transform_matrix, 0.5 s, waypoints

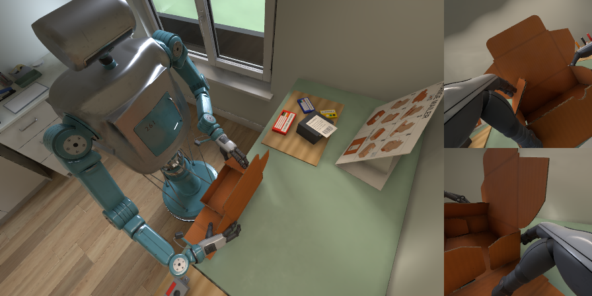R 470 -187 789, -14 76 -64, 87 40 28, 96, tips 18 -13 123, 20 97 126, 4 107 126. L 411 54 858, 50 -29 -82, -82 14 -55, 96, tips 16 13 123, 19 -106 124, 4 -106 125. Base. Camera 655 -280 1638, -36 41 -84, 87 47 -15
right matrix: -0.473 0.869 -0.142 0.470 0.515 0.404 0.756 -0.187 0.715 0.285 -0.638 0.789; gripper: 0.096; thumb: 0.018 -0.013 0.123; index: 0.020 0.097 0.126; middle: 0.004 0.107 0.126
left matrix: -0.271 -0.823 0.499 0.411 -0.948 0.139 -0.286 0.054 0.166 -0.550 -0.818 0.858; gripper: 0.096; thumb: 0.016 0.013 0.123; index: 0.019 -0.106 0.124; middle: 0.004 -0.106 0.125
base: 0.000 0.000 0.000

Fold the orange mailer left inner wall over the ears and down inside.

right matrix: -0.507 0.853 -0.124 0.469 0.507 0.411 0.758 -0.186 0.697 0.321 -0.641 0.780; gripper: 0.085; thumb: -0.007 -0.003 0.121; index: 0.022 0.095 0.127; middle: 0.004 0.107 0.125
left matrix: -0.382 -0.906 0.179 0.418 -0.911 0.338 -0.236 0.038 0.154 -0.254 -0.955 0.845; thumb: 0.017 0.011 0.124; index: 0.023 -0.100 0.126
